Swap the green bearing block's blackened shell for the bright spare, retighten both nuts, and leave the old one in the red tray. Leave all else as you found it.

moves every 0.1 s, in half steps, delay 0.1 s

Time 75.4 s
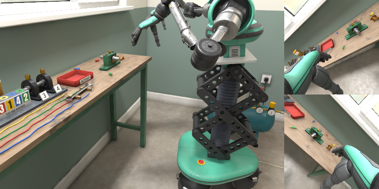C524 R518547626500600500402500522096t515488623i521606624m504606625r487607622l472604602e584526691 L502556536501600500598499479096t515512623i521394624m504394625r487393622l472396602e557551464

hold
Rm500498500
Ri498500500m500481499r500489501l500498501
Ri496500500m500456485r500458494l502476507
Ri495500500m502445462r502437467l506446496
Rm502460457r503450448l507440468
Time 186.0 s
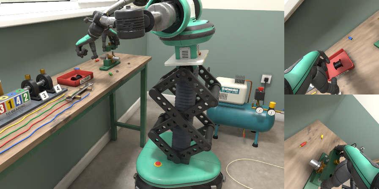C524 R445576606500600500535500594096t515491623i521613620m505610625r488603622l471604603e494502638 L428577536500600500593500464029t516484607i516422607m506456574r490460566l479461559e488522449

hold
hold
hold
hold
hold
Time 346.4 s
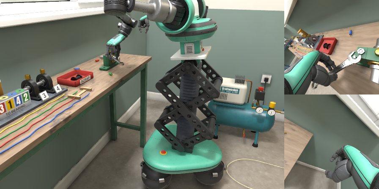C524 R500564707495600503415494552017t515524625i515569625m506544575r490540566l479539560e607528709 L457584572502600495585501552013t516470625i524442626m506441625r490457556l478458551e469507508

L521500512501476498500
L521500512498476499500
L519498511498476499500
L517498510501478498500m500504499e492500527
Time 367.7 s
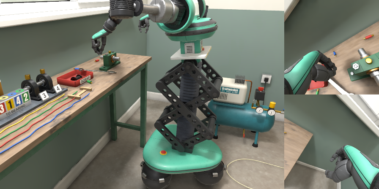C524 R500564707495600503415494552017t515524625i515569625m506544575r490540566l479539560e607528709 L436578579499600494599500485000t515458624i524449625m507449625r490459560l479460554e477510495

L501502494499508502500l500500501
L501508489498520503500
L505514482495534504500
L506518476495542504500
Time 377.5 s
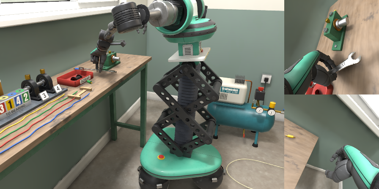C524 R495564695495600503415494552017t515524625i515569625m506544575r490540566l479539560e602528697 L438599562484598487541494409013t515467624i524440625m506439625r490458557l478459552e483520472

hold
hold
L500494500501500498500
L500488500501498498500
L500478500502494497500
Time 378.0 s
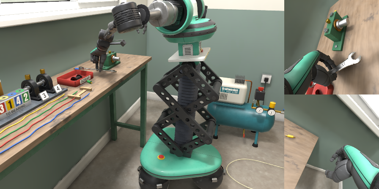C524 R495564695495600503415494552017t515524625i515569625m506544575r490540566l479539560e602528697 L438598562485598487541494409013t515467624i524440625m506439625r490457556l478458551e484519472

L502468501505490496500
L503456502506482494500
L505448503507474495500
L505444503508466493500
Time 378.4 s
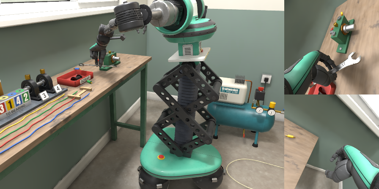C524 R495564695495600503415494552017t515524625i515569625m506544575r490540566l479539560e602528697 L438591562489599489550496413013t515467624i524440625m506439625r490457556l478458551e485519471

L507442504511462492500
L509448509510458494500
L512458516507456495500
L514472528505452496500e463480530
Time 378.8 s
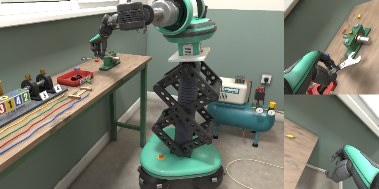C524 R495564695495600503415494552017t515524625i515569625m506544575r490540566l479539560e602528697 L440580564495600494573499431013t515467624i524440625m506439625r490457556l478458551e487518469

L516484537502448497500e445472545
L518494542501446498500e433470566
L520500546500444500500
L519498547500444500500
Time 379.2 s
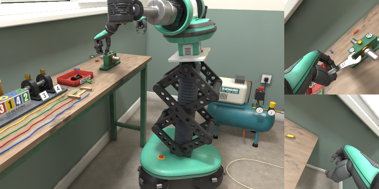C524 R495565695495600503415494552017t515524625i515569625m506544575r490540566l479539560e602528697 L443577571498600495593500463013t515467624i524440625m506439625r490457556l478458551e477513478

L520498546501444498500
L520498546501442498500
L519498545499442497500
L519500543499444497500
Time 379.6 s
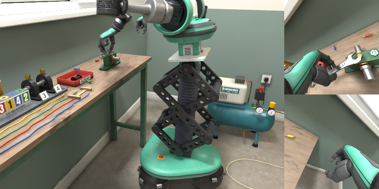C524 R495564695495600503415494552017t515524625i515569625m506544575r490540566l479539560e602528697 L447576581500600495600500504013t515467624i524440625m506439625r490457556l478458551e463509499

L519498545498444499500e472496599
L519498545498444499500e483484600
L520498546500444500500e493474602
L521498544500444500500e503468598
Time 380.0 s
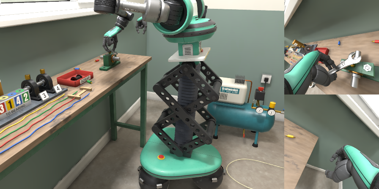C524 R495564695495600503415494552017t515524625i515569625m506544575r490540566l479539560e602527697 L451576591503600495590500543013t515467624i524440625m506439625r490457556l478458551e457508521

L519500543499444497500e510468593
L517496544501444498500e517466585
L519496545501444498500e521468581
L519498543501444498500e522484576
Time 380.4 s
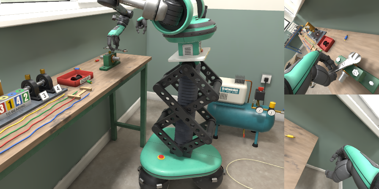C524 R495564696495600503415494552017t515524625i515569625m506544575r490540566l479539560e602527697 L455576600504600496565500576013t515467624i524440625m506439625r490457556l478458551e459501540

L519498543500444500500e517506564
L517496544500444500500e514516556
L519498543501444498500
L519498543501444498500
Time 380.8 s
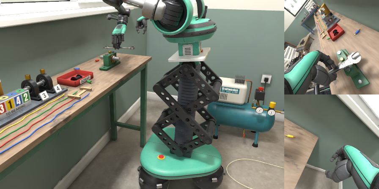C524 R495565695495600503415494552017t515524625i515569625m506544575r490540566l479539560e602528697 L459576610505600498529500596013t515467624i524440625m506439625r490457556l478458551e463501555

L519498545501444498500
L519498545501446498500e511542538
L519498543500446500500e509552533
L518498542500444500500e511548529
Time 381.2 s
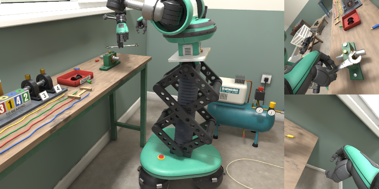C524 R495564696495600503415494552017t515524625i515569625m506544575r490540566l479539560e602528697 L463575620506600501488500599013t515467624i524440625m506439625r490457556l478458551e465508564

L518498542501444498500e513536530
L519498543501444498500e515530527
L519498543501446498500
L516502537500452500500
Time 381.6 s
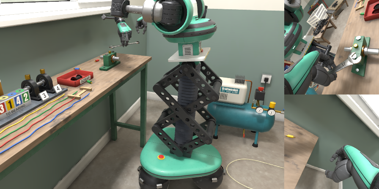C524 R495564696495600503415494552017t515524625i515569625m506544575r490540566l479539560e602528697 L467575629505600503449500586013t515467624i524440625m506439625r490457556l478458551e468516570

L513508530500460500500
L509516521500474500500
L503522511502488501500
L501518503
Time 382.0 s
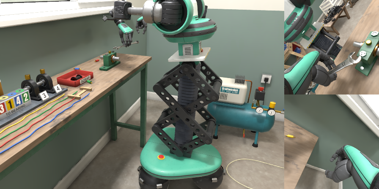C524 R495565696495600503415494552017t515524625i515569625m506544575r490540566l479539560e602527697 L470578635504600503429501571013t515467624i524440625m506439625r490457556l478458551e471520574

L500512500
L501504498501500498500
hold
hold
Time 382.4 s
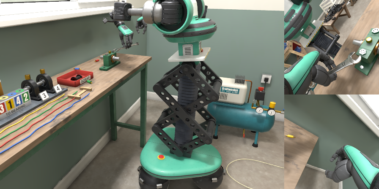C524 R495564696495600503415494552017t515524625i515569625m506544575r490540566l479539560e602527697 L470580635505600504429500570013t515467624i524440625m506439625r490457556l478458551e471521574

hold
L498504499498504503500
L497510496497506505500
L499510497497504505500
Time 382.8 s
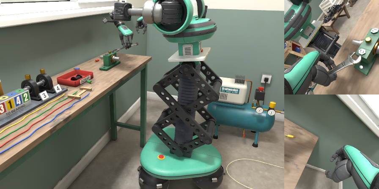C524 R495564695495600503415494552017t515524625i515569625m506544575r490540566l479539560e602527697 L470581635503600503430500572013t515467624i524440625m506439625r490457556l478458551e471521574

L501508498496502503500
hold
hold
hold
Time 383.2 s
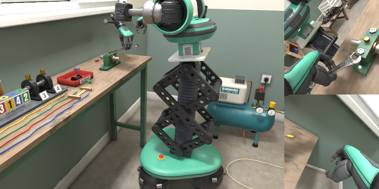C524 R495564696495600503415494552017t515524625i515569625m506544575r490540566l479539560e602527697 L469583634502600501431500573013t515467624i524440625m506439625r490457556l478458551e472522576

L498498499
L497498498
L494498494
L495498493
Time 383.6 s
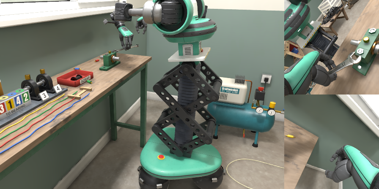C524 R495564696495600503415494552017t515524625i515569625m506544575r490540566l479539560e602527697 L469583634502600501431500573013t515467624i524440625m506439625r490457556l478458551e472522576

L500498491500504500500
L507498488500508500500i498508497m500507497
L512500482499518502500
L515500477499528502500e487508479
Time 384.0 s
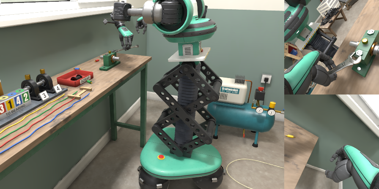C524 R495564696495600503415494552017t515524625i515569625m506544575r490540566l479539560e602527697 L469583632502600501434500576013t515467624i523440625m507439625r490457556l478458551e471521574

L515498474500534500500
L515498474500534500500
L513496473500532500500
L510498474500530500500
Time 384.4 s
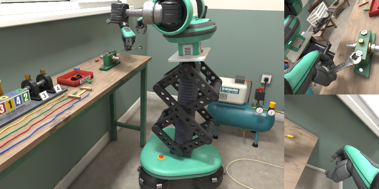C524 R495564696495600503415494552017t515524625i515569625m506544575r490540566l479539560e602528697 L473583627502600501455500589013t515468624i523440625m507439625r490457556l478458551e468522570

L504500481500520500500
L498500492
hold
hold
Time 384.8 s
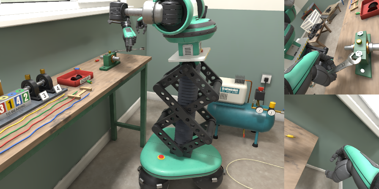C524 R495564696495600503415494552017t515524625i515569625m506544575r490540566l479539560e602528697 L474583624502600501465500594013t514468624i523440625m507439625r490457556l478458551e466521567

hold
L501500498500502500500
L505500498500504500500
L507500492500510500500
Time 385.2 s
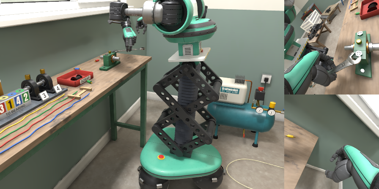C524 R495564696495600503415494552017t515524625i515569625m506544575r490540566l479539560e602528697 L474583624502600501466500594013t514468624i523440625m507439625r490457556l478458551e466521567

L507498488500514500500
L503498490500510500500
L502498497
hold
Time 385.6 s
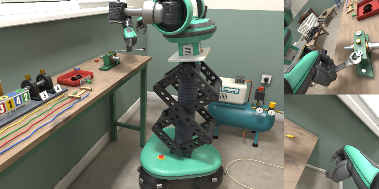C524 R495564695495600503415494552017t515524625i515569625m506544575r490540566l479539560e602528697 L475583622502600501473500596013t514468624i523440625m507439625r490457556l478458551e466520566

hold
L501498494500508500500
L502498488500514500500
L502498485499516502500
L499498486499514502500e497484494
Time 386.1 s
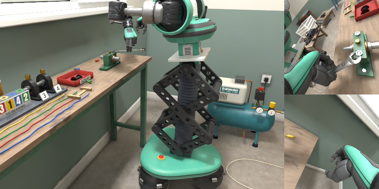C524 R495564696495600503415494552017t515524625i515569625m506544575r490540566l479539560e602528697 L475583620502600501480500598013t514468624i523440625m507439625r490457556l478458551e465520565

L496500491500508500500e498478495
L495500497e500482500
hold
hold
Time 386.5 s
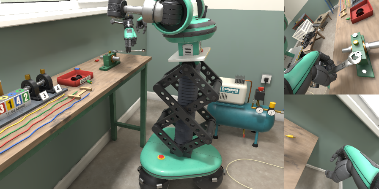C524 R495564695495600503415494552017t515524625i515569625m506544575r490540566l479539560e602528697 L474583619502600500485500599013t514468624i523440625m507439625r490457556l478458551e465516565

hold
L501498498
L499498497t503487496i500507498m499508497
L494498499
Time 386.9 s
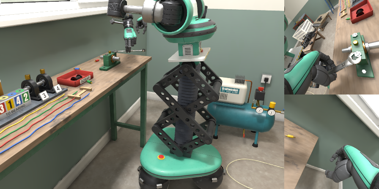C524 R495564695495600503415494552017t515524625i515569625m506544575r490540566l479539560e602528697 L474583619502600500485500599013t515468624i523440625m507439625r490457556l478458551e465516564

L489498499
L489498496
L490498494e499486497
L493498496e502480501
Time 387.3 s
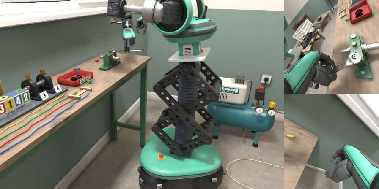C524 R495564696495600503415494552017t515524625i515569625m506544575r490540566l479539560e602528697 L472583618502600500485500599013t515468624i524440625m506440625r490457556l478458551e464516564

L497498498e503484504
L498500499e502492501
hold
hold
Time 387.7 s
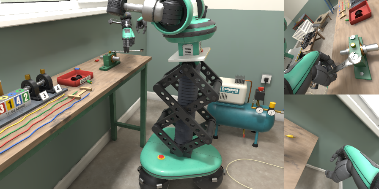C524 R495564696495600503415494552017t515524625i515569625m506544575r490540566l479539560e602528697 L471583618502600500485500599013t515468624i524440625m506440625r490457556l478458551e465513564

hold
L500498488500514500500t503480493i498510496m499510495e498482495
L501498478500530500500t503477492i498511496m499512495e499466490
L500498472500536500500i498512496e497466485
L499498474500534500500t503476491
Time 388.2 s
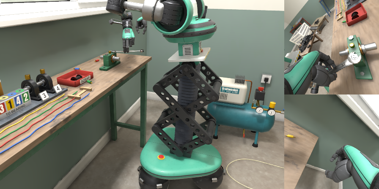C524 R495565696495600503415494552017t515524625i515569625m506544575r490540566l479539560e602528697 L471583616502600500495500600012t515468624i524441625m506440625r490457556l478458551e465510563

L497500473500534500500
L495498476499532502500
L497498485499520502500
hold
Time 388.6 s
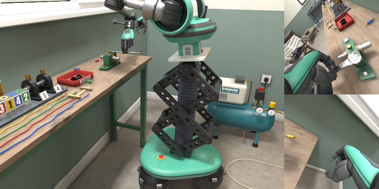C524 R495564695495600503415494552017t515524625i515569625m506544575r490540566l479539560e602527697 L471583610502600499522500598012t515468624i524441625m506440625r490457556l478458551e463505559

hold
hold
L498498492500510500500
L494498485500522500500
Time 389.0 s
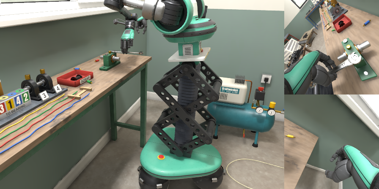C524 R495565696495600503415494552017t515524625i515569625m506544575r490540566l479539560e602527697 L471583609502600499523501597012t515468624i524441625m506440625r490457556l478458551e463505559

L493498480502528501500
L491498479502530501500
L488500480500528500500
L489500482500526500500
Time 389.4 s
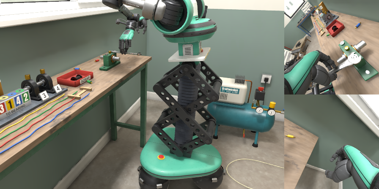C524 R495564695495600503415494552017t515524625i515569625m506544575r490540566l479539560e602527697 L469583605502600499543500590012t515468624i524441625m506440625r490457556l478458551e462503555

L492498489500516500500
hold
hold
hold
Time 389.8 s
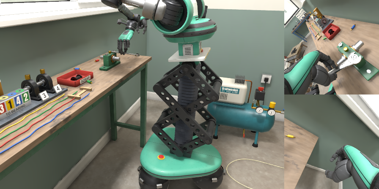C524 R495564695495600503415494552017t515524625i515569625m506544575r490540566l479539560e602527697 L468583603502600499551500586012t515468624i524441625m506441625r490457556l478458551e461502552

L497498494500510500500
L491498488500522500500
L488500484500526500500
L487500486500524500500
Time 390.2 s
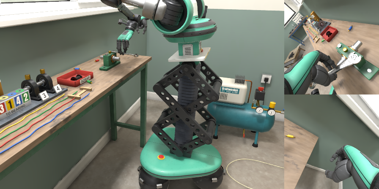C524 R495564696495600503415494552017t515524625i515569625m506544575r490540566l479539560e602527697 L467583602502600499560500580012t515468624i524441625m506441625r490457556l478458551e461501550

L487498486499524502500
L487498486501524503500
L491498491502516501500
hold
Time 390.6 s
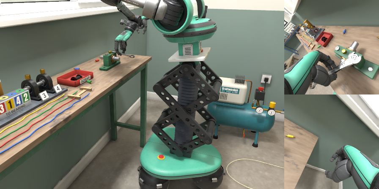C524 R495564696495600503415494552017t515524625i515569625m506544575r490540566l479539560e602527697 L465583599501600499573500569012t515468624i524441625m506441625r490457556l478458551e460499545

hold
hold
L493500496500510500500
L487500490500520500500
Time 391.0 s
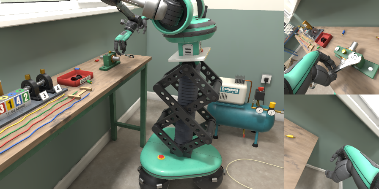C524 R495565696495600503415494552017t515524625i515569625m506544575r490540566l479539560e602527697 L464583599501600498575500566012t515468624i524441625m506441625r490457556l478458551e460498544

L482498488500526500500
L484498488500526500500
L488498493500516500500
hold
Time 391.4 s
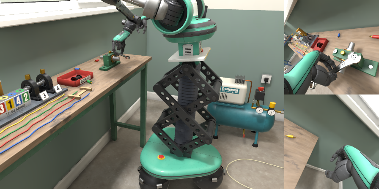C524 R495564695495600503415494552017t515524625i515569625m506544575r490540566l479539560e602527697 L461583596501600498585500553012t515469624i524441625m506441625r490457556l478458551e460497539

hold
hold
L493498496502510501500
L486498492502520501500
L482498492500524500500
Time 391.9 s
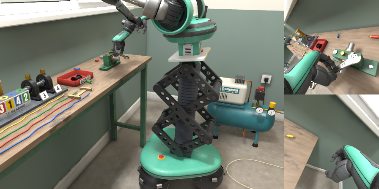C524 R495564696495600503415494552017t515524625i515569625m506544575r490540566l479539560e602527697 L461583596501600498586500551012t515469624i524441625m506441625r490457556l478458551e460496538

L482498492499522502500e504488481
L485498494499514502500
hold
hold
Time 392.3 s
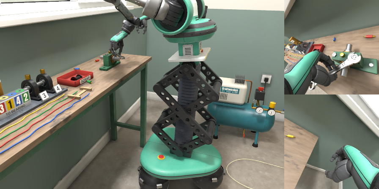C524 R495564695495600503415494552017t515524625i515569625m506544575r490540566l479539560e602528697 L458583595501600498593500538012t516469624i524442625m506442625r490457556l478458551e460495533

Lm500508496
hold
L500498500502496501500
L503500499500492500500
L504500500500492500500
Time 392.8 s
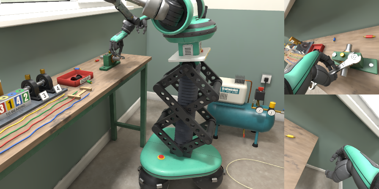C524 R495564696495600503415494552017t515524625i515569625m506544575r490540566l479539560e602528697 L458583595501600498592500539012t516469624i524442625m506441625r490457556l478458551e460495533

L504498500500492500500
L506498497
L507498495
L508500493500498500500
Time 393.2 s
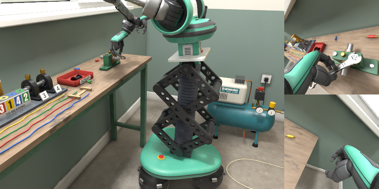C524 R495565696495600503415494552017t515524625i515569625m506544575r490540566l479539560e602528697 L459583595501600498590500543012t516468624i524441625m507441625r490457556l478458551e460495535

L507498492
hold
L501498498
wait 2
L506498494500498500500t502478492i497509496
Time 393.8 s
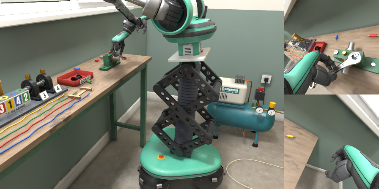C524 R495564696495600503415494552017t515524625i515569625m506544575r490540566l479539560e602528697 L460583594501600498590500544012t516468624i524441625m507441625r490457556l478458551e460495534

L510498490t501480493i498508497m499508496
L515498485500496500500t501481494m499507497
L518498487500494500500t502482494i499507497
L522498498500484500500t502483495m500507497
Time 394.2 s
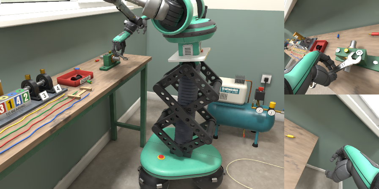C524 R495564695495600503415494552017t515524625i515569625m506544575r490540566l479539560e602528697 L463583591501600498589500546013t515468624i524441625m506440625r490457556l478458551e460495533

L528498511498472499500t502484495
L535500524498458499500i499507498
L538500535501448498500
L537500541501440498500
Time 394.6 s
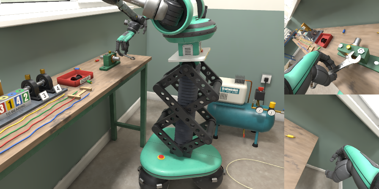C524 R495564695495600503415494552017t515524625i515569625m506544575r490540566l479539560e602528697 L469583594501600498576501565013t515468624i524440625m507440625r490457556l478458551e460497540

L534498546498438499500m499506497
L529498551498438499500
L524498555501440498500
L517498555501442498500t501485495
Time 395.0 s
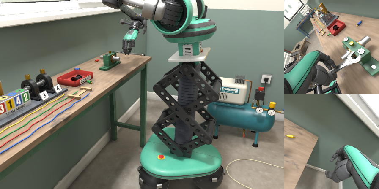C524 R495564696495600503415494552017t515524625i515569625m506544575r490540566l479539560e602528697 L476583605502600499539501592013t515468624i524440625m506440625r490457556l478458551e462503554

L512498552501444498500
L505500549500448500500
L499500543500456500500e509538525
L494500531503466499500e500546512
